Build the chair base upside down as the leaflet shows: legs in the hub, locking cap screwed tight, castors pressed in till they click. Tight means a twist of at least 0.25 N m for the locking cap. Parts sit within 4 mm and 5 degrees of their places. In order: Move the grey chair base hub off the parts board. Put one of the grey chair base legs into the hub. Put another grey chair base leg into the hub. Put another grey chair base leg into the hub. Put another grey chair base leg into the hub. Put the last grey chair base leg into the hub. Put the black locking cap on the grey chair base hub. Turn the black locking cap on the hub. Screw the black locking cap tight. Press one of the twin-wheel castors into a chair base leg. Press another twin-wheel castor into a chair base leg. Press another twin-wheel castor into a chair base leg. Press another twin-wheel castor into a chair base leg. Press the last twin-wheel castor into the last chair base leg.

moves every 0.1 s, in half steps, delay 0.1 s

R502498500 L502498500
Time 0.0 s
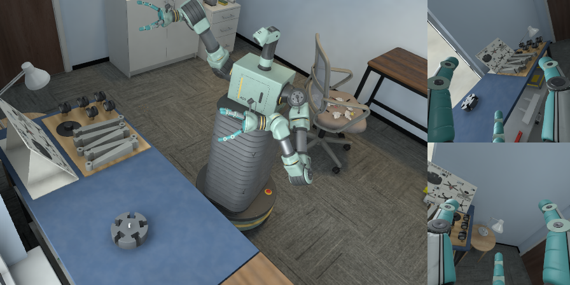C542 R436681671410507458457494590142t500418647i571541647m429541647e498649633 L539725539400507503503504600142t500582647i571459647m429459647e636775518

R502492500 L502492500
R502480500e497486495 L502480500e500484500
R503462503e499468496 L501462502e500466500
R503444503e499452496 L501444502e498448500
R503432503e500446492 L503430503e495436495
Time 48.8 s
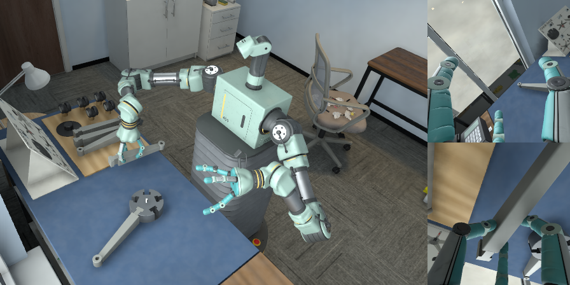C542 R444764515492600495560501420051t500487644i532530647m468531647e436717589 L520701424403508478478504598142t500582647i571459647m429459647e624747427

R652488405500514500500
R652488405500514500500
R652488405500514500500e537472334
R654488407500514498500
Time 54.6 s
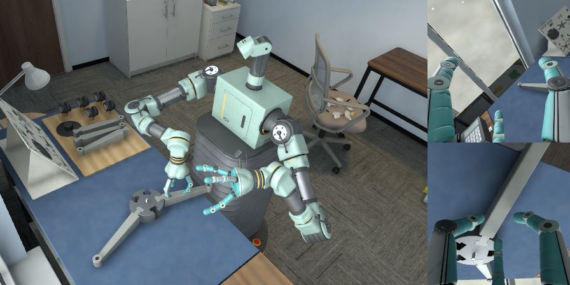C542 R496774480501599484544485411059t500463646i532518647m466518647e449726541 L520701424403508478478504598142t500582647i571459647m429459647e624747427

hold
Rm501500500
hold
hold
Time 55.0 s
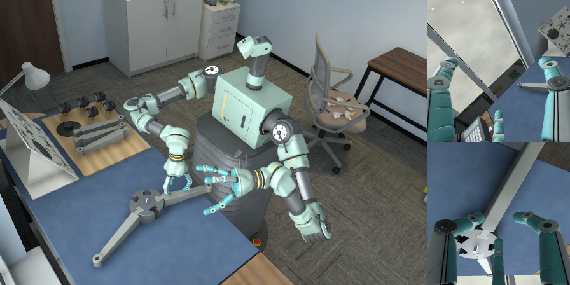C542 R495771480501599484544485411057t500463646i532518647m468518647e448723541 L520701424403508478478504598142t500582647i571459647m429459647e624747427

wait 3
R499498504
hold
hold
R519506507507500506500
R537518511516500512500
R547540511519498517500
R545558511519498517500
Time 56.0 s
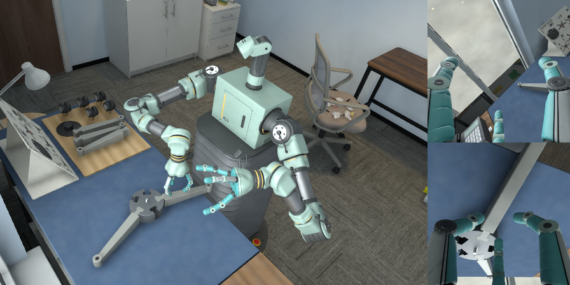C542 R497772480499599487544489411057t500463646i532518647m468518647e449722538 L520701424403508478478504598142t500582647i571459647m429459647e624747427

R531564509e533532465
R517556508507500506500e525542483
R508538502
R505518497
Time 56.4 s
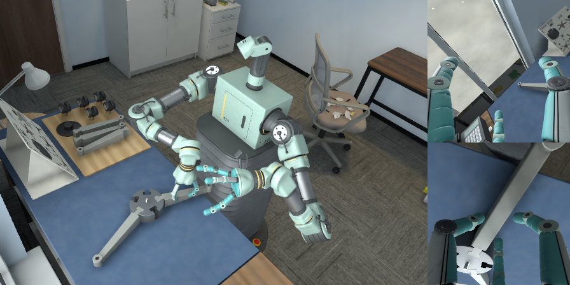C542 R502781482492600495545499411057t500463646i532518647m468518647e455724531 L520701424403508478478504598142t500582647i571459647m429459647e624747427

R506506493
R506500493
R505498495
hold
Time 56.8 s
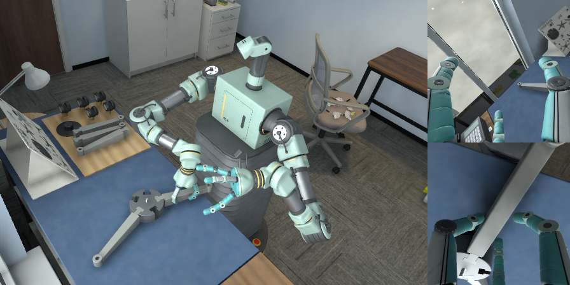C542 R503784481492600496545500411057t500463646i532518647m468518647e456726530 L520701424403508478478504598142t500582647i571459647m429459647e624747427

hold
hold
R499496506t500501501
R498492508
R497476512
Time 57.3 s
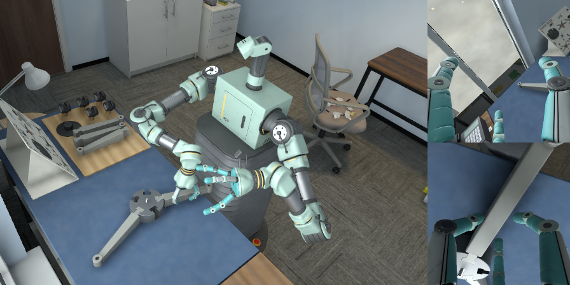C542 R503784480492600496545500411058t500463646i532518647m468518647e456726530 L520701424403508478478504598142t500582647i571459647m429459647e624747427

R495458511
R496444509
R498442508t500500499
R499456506
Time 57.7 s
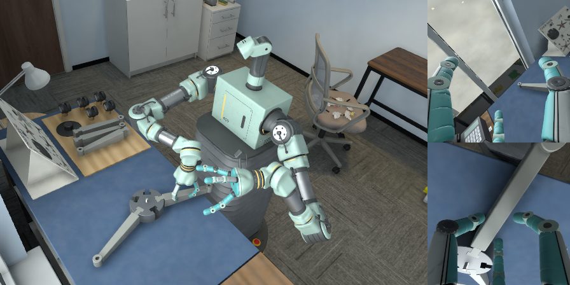C542 R502779481492600495545500411057t500464647i532518647m468518647e455722530 L520701424403508478478504598142t500582647i571459647m429459647e624747427

hold
R499488504
hold
hold
